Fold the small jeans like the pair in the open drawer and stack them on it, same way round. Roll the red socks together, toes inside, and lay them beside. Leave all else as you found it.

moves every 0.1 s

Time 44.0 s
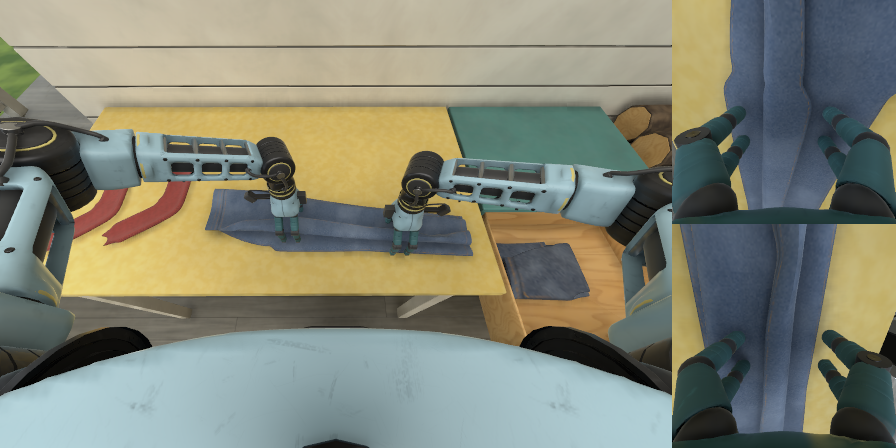C562 R541642319500600492500492400080t518452631i519548631m481548631r481452631e604563288 L470642327500600492499508600080t519548631i519452631m481452631r481548631e409555299 E500562

R500500496 L500500495
R500500492 L500501491
R500500490 L500501488
R500500488 L500500486
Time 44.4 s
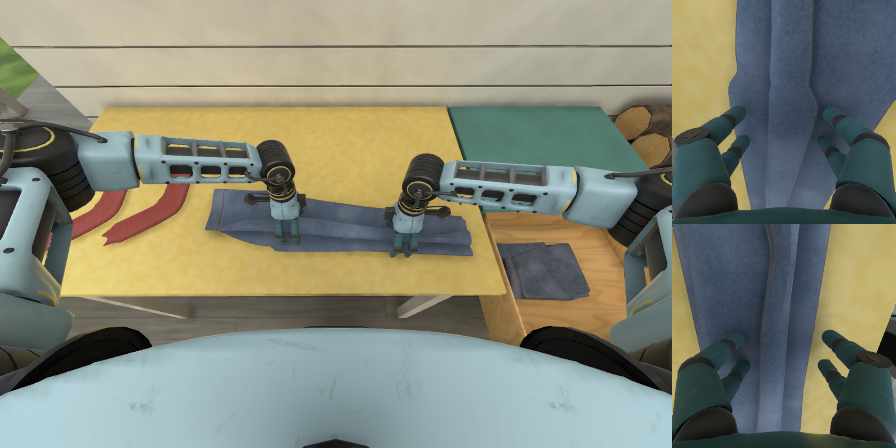C562 R541642317500600492500492400080t518452631i519548631m481548631r481452631e605563287 L470643325500600492499508600080t519548631i519452631m481452631r481548631e408556298 E500562

R500500487 L500500486
R500500486 L500499485
R500500486 L500500485
R500500486 L500500485
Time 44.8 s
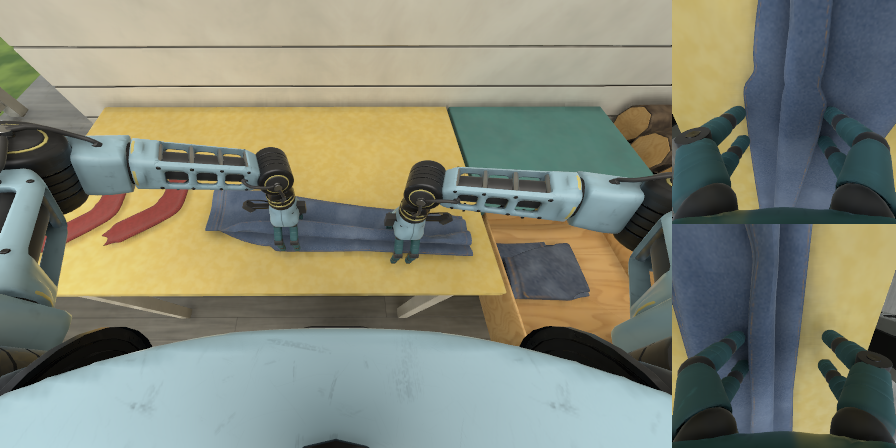C562 R541643313500600492500492400080t518452631i519548631m481548631r481452631e606563286 L471643321500600492499508600080t519548631i519452631m481452631r481548631e407555298 E500562

R500499486 L500500485
R500499487 L500500485
R499499487 L500499485
R500500489 L499499487
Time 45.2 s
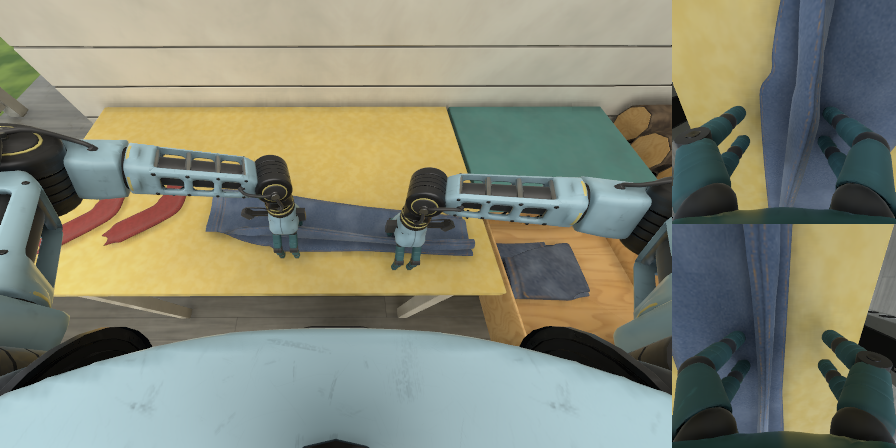C562 R541642309500600492500492400080t518452631i519548631m481548631r481452631e607564285 L471643316500600492499508600080t519548631i519452631m481452631r481548631e405556297 E500562

R500500491 L499500491
R500500495 L499500494
L500500497
hold
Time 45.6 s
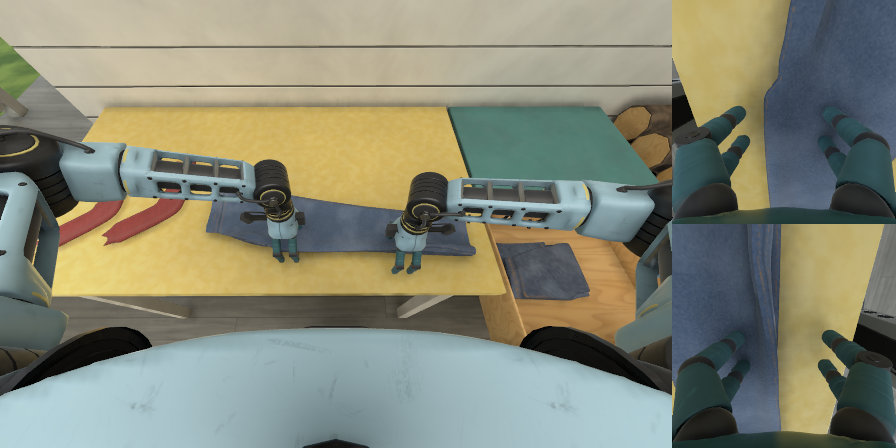C562 R541643307500600492500492400080t518452631i519548631m481548631r481452631e608564284 L470643314500600492499508600080t519548631i519452631m481452631r481548631e404556296 E500562

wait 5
R502499499 L498499499
R504499498 L497499498
R506499498 L495499497
R508499497 L493499496
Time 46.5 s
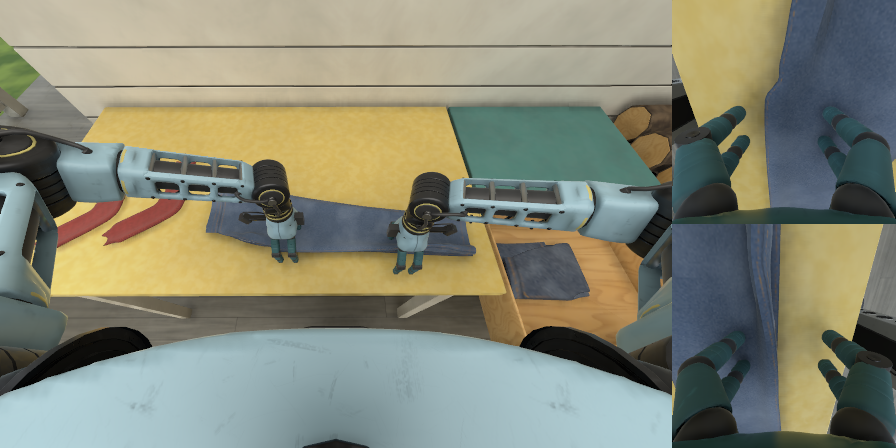C562 R541642306500600492500492400080t518452631i519548631m481548631r481452631e609563283 L470643314500600492499508600080t519548631i519452631m481452631r481548631e404555296 E500562

R511499496 L490499495
R515499496 L488499495
R518499495e509493490 L486499495
R520499495 L484499495
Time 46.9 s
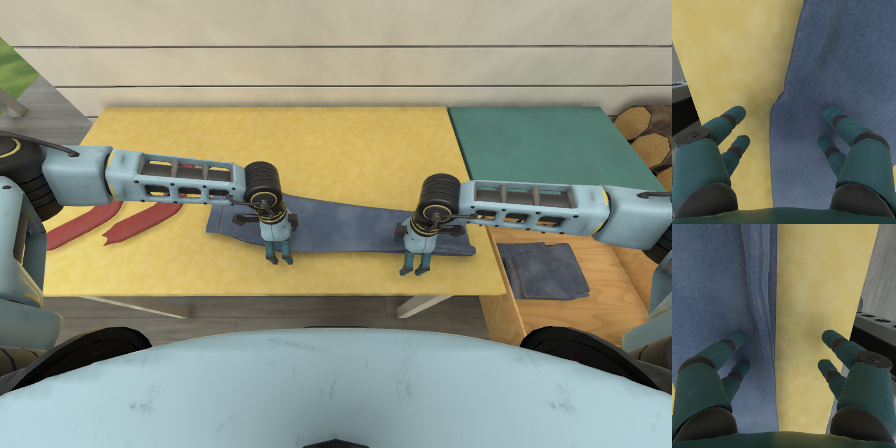C562 R546642305500600492500492400080t518452631i519548631m481548631r481452631e612562280 L466642312500600492499508600080t519548631i519452631m481452631r481548631e401555294 E500562

R520499495 L483499495
R521499495 L482499495
R522498495 L482499495
R522498495 L482499496
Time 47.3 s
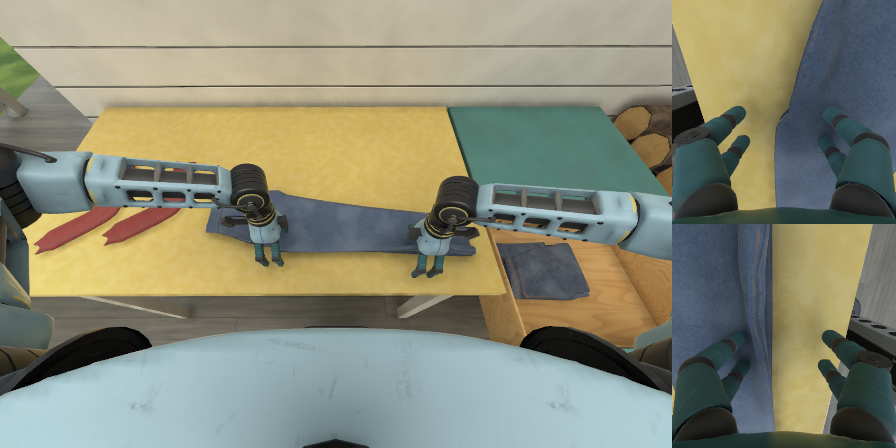C562 R553642304500600492500492400080t518452631i519548631m481548631r481452631e616560275 L460642311500600492499508600080t519548631i519452631m481452631r481548631e396554290 E500562

R522499496 L482499498
R522500496 L482499499
R522500496 L482499500
R523500496 L481499500
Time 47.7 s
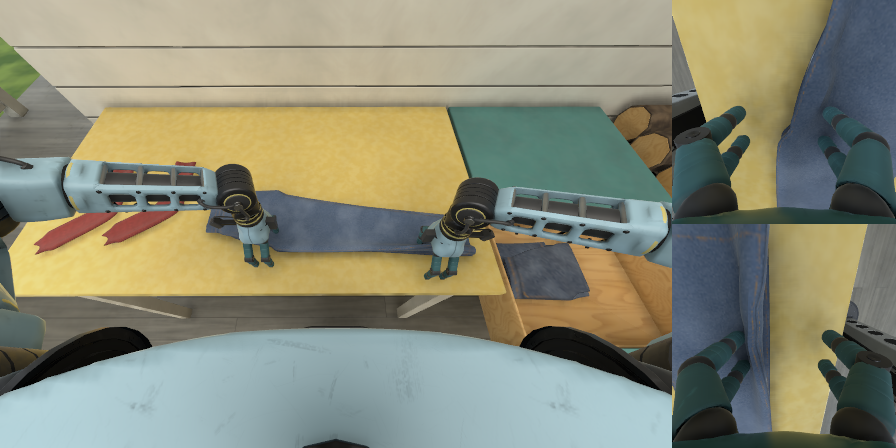C562 R561642303500600492500492400080t518452631i519548631m481548631r481452631e620558269 L454642311500600492499508600080t519548631i519452631m481452631r481548631e392554286 E500562

R524499497 L481499500
R525499497 L481499501e492496491
R525499497 L481500501e493495492
R525500497 L482500501
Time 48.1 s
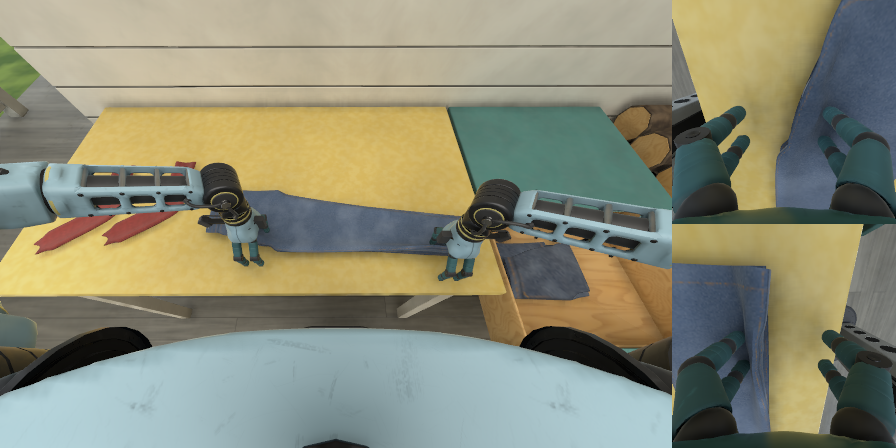C562 R569642302500600492500492400080t518452631i519548631m481548631r481452631e623556262 L448642311500600492499508600080t519548631i519452631m481452631r481548631e388552283 E500562

R524500498 L482499502
R523500497 L482499501
R521499497 L482499501
R520499496 L483499500
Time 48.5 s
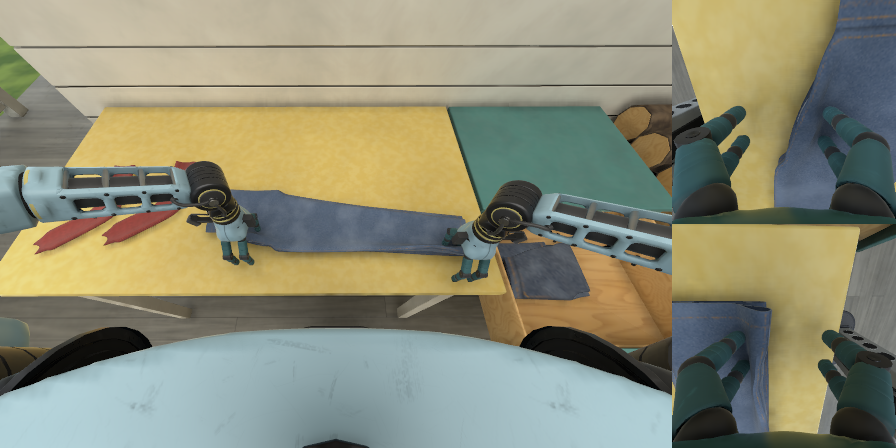C562 R577642302500600492500492400080t518452631i519548631m481548631r481452631e625554256 L442642312500600492499508600080t519548631i519452631m481452631r481548631e385551279 E500562

R517499495 L484499498
R515500494 L484499495
R511499490 L486499492
R508499487 L487499491
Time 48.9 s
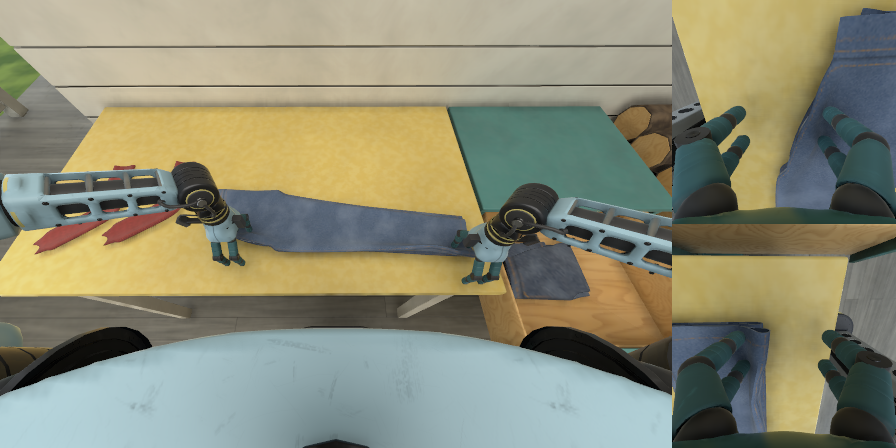C562 R582642300500600492500492400080t518452631i519548631m481548631r481452631e626553251 L437641311500600492499508600080t519548631i519452631m481452631r481548631e382551274 E500562

R506498486 L490499491
R504499486 L492499491
R503499489 L494499493
R502499491 L495499494
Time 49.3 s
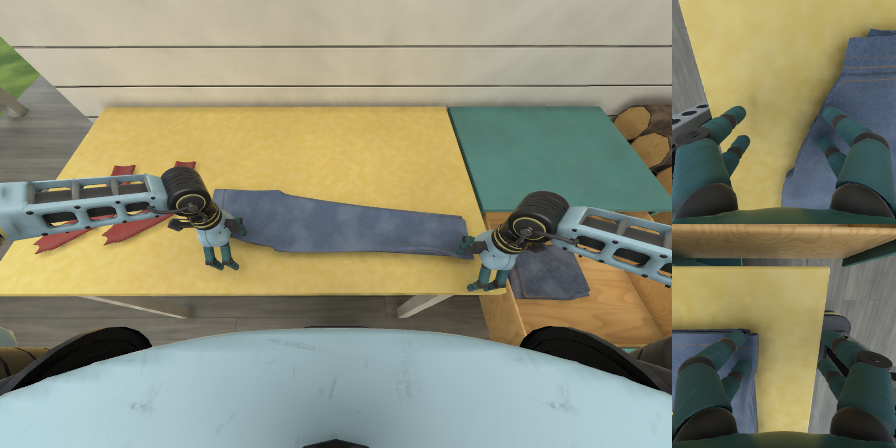C562 R584641296500600492500492400080t518452631i519548631m481548631r481452631e627552247 L434641308500600492499508600080t519548631i519452631m481452631r481548631e380551271 E500562

hold
hold
hold
hold
R501498499500498500500t500512500i500488500m500488500r500512500 L499497500500502500500t500489500i500513500m500512500r500489500
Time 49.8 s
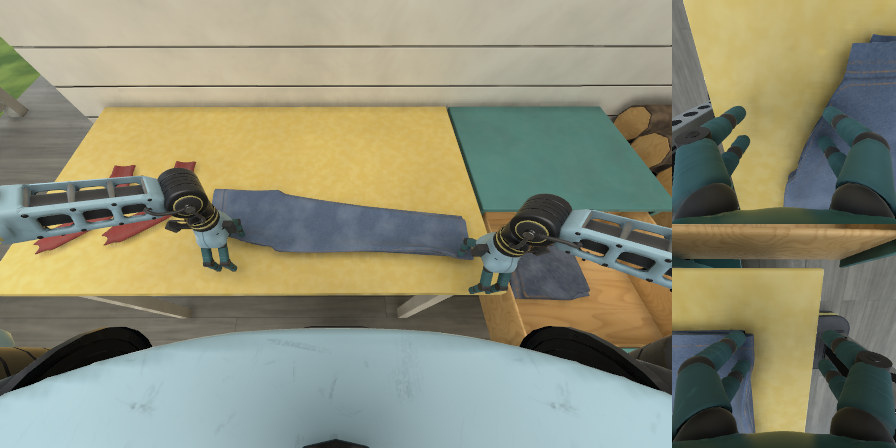C562 R584641295500600492500492400080t518452631i519548631m481548631r481452631e627551246 L433641308500600492499508600080t519548631i519452631m481452631r481548631e380551270 E500562

R501495500501496500500 L498495501501504500500
R501491501502493500500t500512500i500489500m500488500r500511500 L497490503502507500500t500489500i500512500m500512500r500489500
R501488502502491500500t500512500i500488500m500488500r500512500 L495487504503510500500t500489500i500510500m500511500r500489500
R502485503503487500500t500505499i500492499m500492499r500508499 L494483506503513500500t500495500i500505500m500505500r500495500
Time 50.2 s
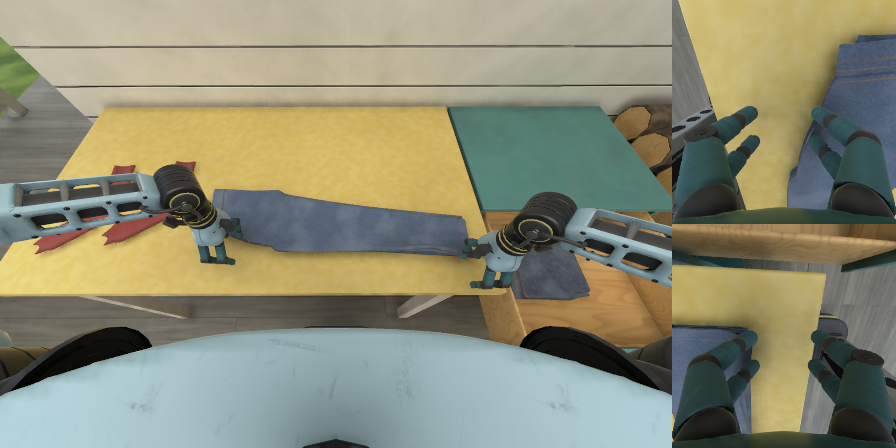C562 R585639295500600493507493400052t518467631i519535631m481534631r481465631e627551245 L432638309500600494506506600052t519535631i519466631m481465631r481536632e379550268 E500562

R503483504504485501500t500517496i500473493m500473493r500527493 L492480508504515500500t500495500i500505500m500505500r500495500
R503483505504482501500t500503500i500496500m500496500r500504500 L491480510504518499500t500494499i500508499m500509499r500491499
R503485506505480501500t500509499i500488498m500489498r500512498 L490481511505519499500t500482495i500526492m500526492r500473492
R502490508504479501500t500495502i500508503m500508503r500492503 L489486512504521499500t500494499i500508499m500508499r500491498
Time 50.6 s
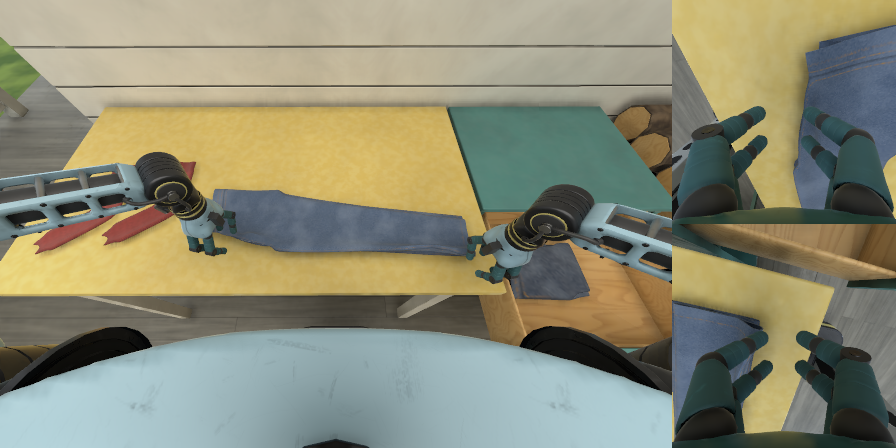C562 R586633297500600498526498403028t518477630i519520630m481520629r481479630e628549241 L429632312500600498526502597030t519524630i519478630m481478630r481523630e377549265 E500562

R502495509503478501500t500496501m500507502 L489491513503522499500t500505501i500494501m500493501r500506501
R501498510502478501500 L489494515502522499500m500487503r500513503
R501499510502478502500i500504500r500497500 L489496515502522499500m500491502
R501499510502478502500 L489497515502522499500
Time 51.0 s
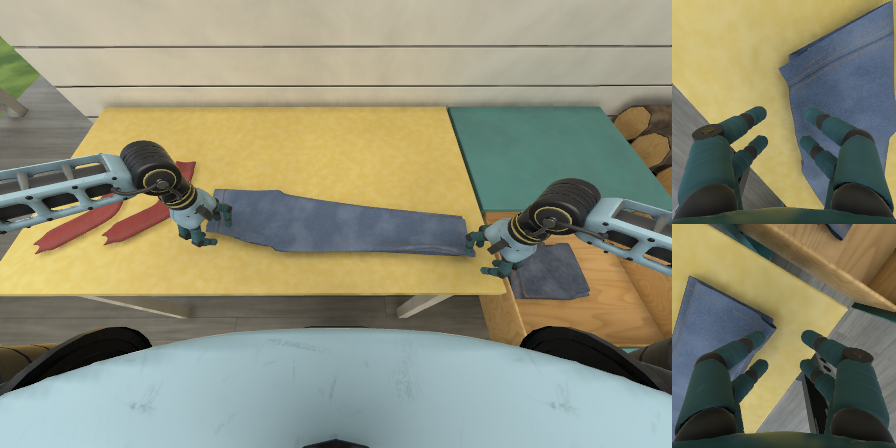C562 R586632300499600501550501413037t518473631i519526631m481527631r481473631e628549242 L426629317501600501549498587039t519528631i519473630m481473631r481527631e377548263 E500562

R501500510501478502500 L490497514502522498500e500497502
R501500510501478501500 L490497515501522498500e500496504
R500500511501478501500 L490497515501522499500e502496505
R501500512502478501500 L489498516501522499500e502498505
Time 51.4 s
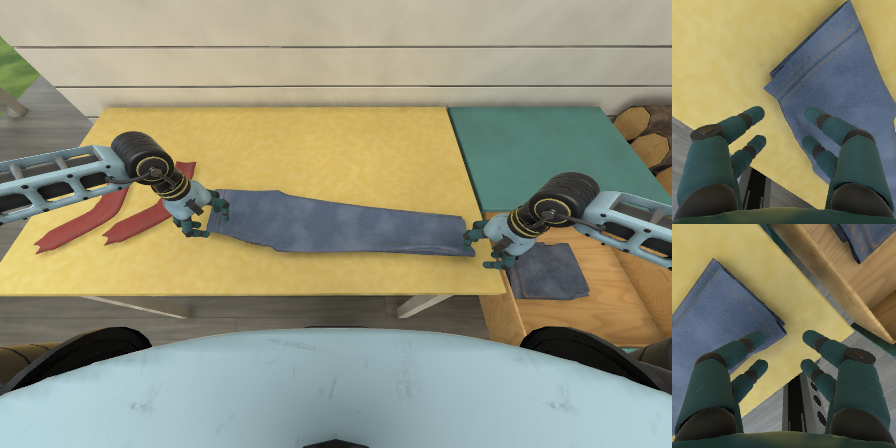C562 R587633304497600501570503429038t518473631i519527631m481527631r481473631e628550244 L422629323504600502570496571041t519529631i519472631m481472631r481529631e377547264 E500562

R500500512502478502500 L489497516502522499500e503499505
R501501512502478502500 L489498516502522498500e502499505
R500501513501478502500 L490498516502522498500
R500502514501478502500 L490498517502522499500
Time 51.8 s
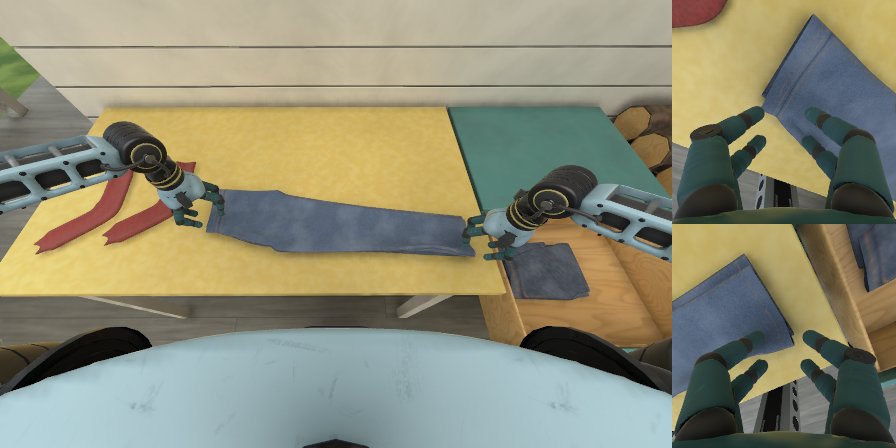C562 R587633308495600502584506447038t518473631i519527631m481527631r481473631e627550247 L419628327506600502584494554041t519529631i519472631m481472631r481529631e378547266 E500562

R500502514501478502500 L490498517502522499500
R501503515502478501500 L490498518501522499500
R501503515502478501500 L490499518501522498500
R500503514502479501500 L491499517501521499500
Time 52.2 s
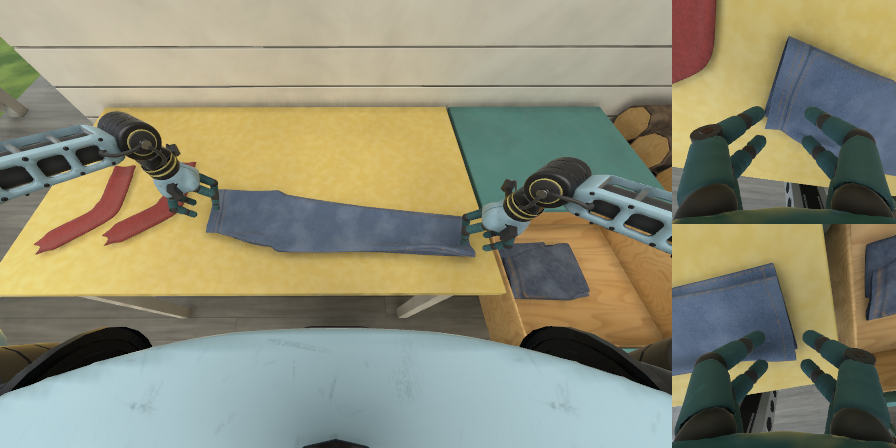C562 R587634314492600501596508473038t518473631i519527631m481527631r481473631e627552251 L416628334508600501596492527041t519529631i519472631m481472631r481529631e379547269 E500562

R500503513501481502500 L492499515502519499500
R500503511501484501500 L493499513502516499500
R501502510501487501500 L494499511501513499500
R500502507501490501500 L495499508501510499500
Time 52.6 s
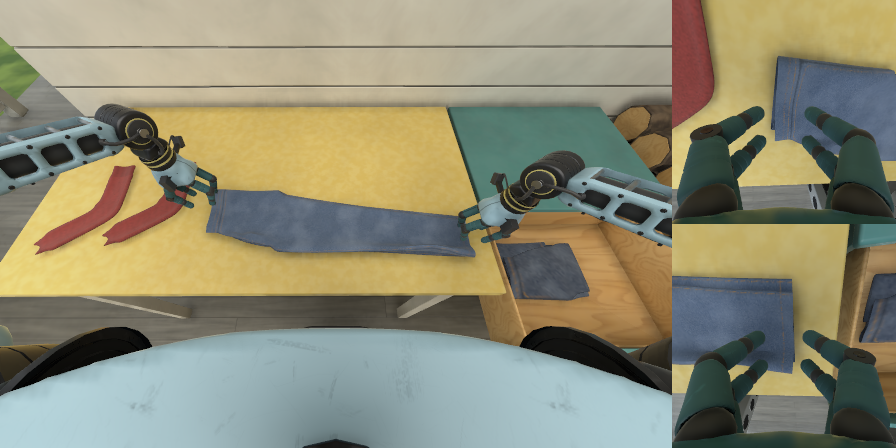C562 R587635318490600500599510493038t518473631i519527631m481527631r481473631e626553255 L413628339510600501599490507041t519529631i519472631m481472631r481529631e381547272 E500562

R500501505501493501500 L497499506501508500500
R500501502501496500500
hold
hold
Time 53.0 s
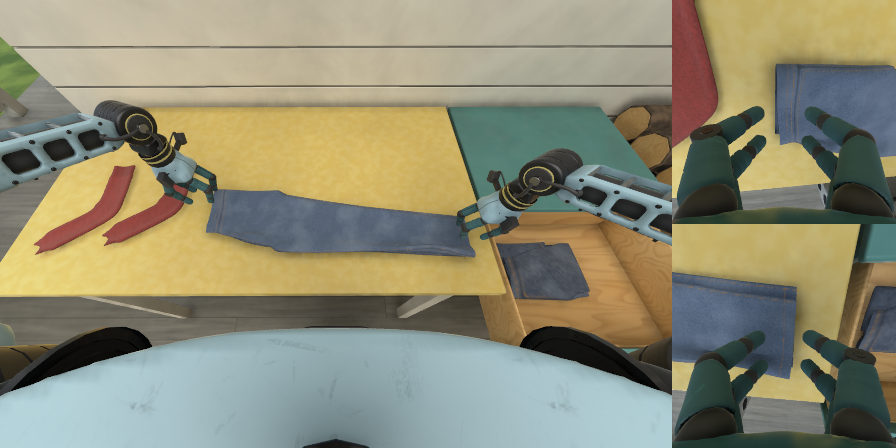C562 R587636320490599501599510500038t518473631i519527631m481527631r481473631e625553256 L412628341510599501600490500041t519529631i519472631m481472631r481529631e381547273 E500562

hold
R499502500
R499505500e499498506
R499509500
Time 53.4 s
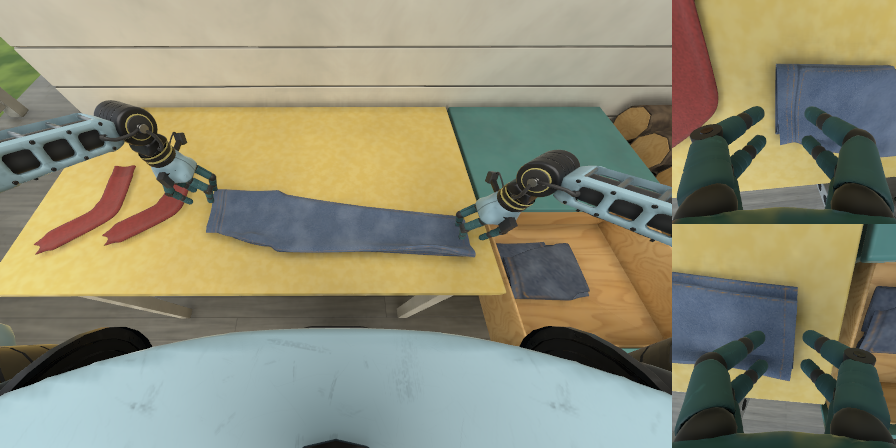C562 R587636320490599500599510500038t518473631i519527631m481527631r481473631e625553256 L412628341510600501600490500041t519529631i519472631m481472631r481529631e381547273 E500562

R499511500
R499514500500500500500
R498515500
R498515500
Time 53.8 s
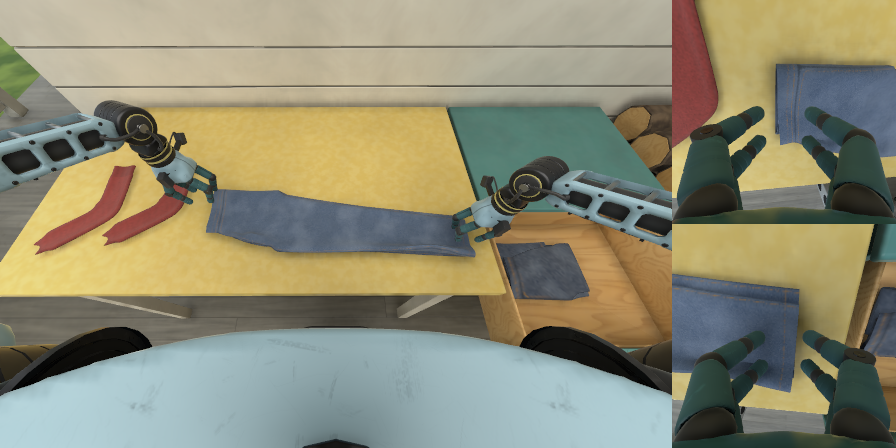C562 R586642320490599500599510500038t518473631i519527631m481527631r481473631e625554259 L412628341510600501600490500041t519529631i519472631m481472631r481529631e381547273 E500562

R498514500
R499512500
R499509500
R499506499
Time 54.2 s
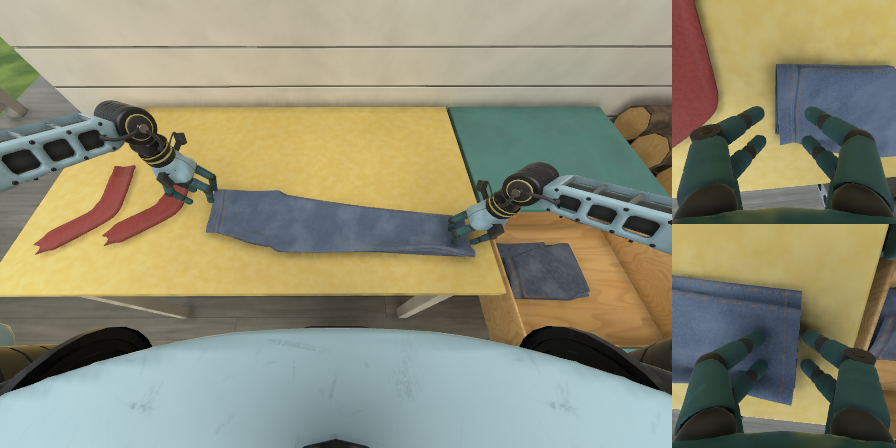C562 R586645321490599500599510500038t518473631i519527631m481527631r481473631e624555261 L412628341510600501600490500041t519529631i519472631m481472631r481529631e381547273 E500562

hold
Rr500499500
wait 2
Rt500505500i500496500m500496500r500504500
R500503499500500502500
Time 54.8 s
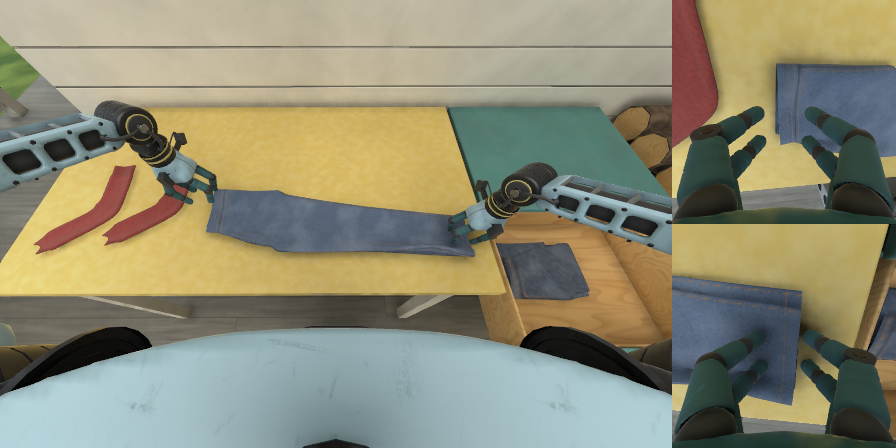C562 R586645321491600500600509500037t518474631i519527631m481527631r481474631e624555261 L412628341510600501600490500041t519529631i519472631m481472631r481529631e382547273 E500562

Rt500505500i500496500r500504500
R500503499500500503500t500505500i500496500m500496500r500505500
Rt500505500i500496500m500496500
R500503499500500503500t500505500i500496500m500501500r500505500
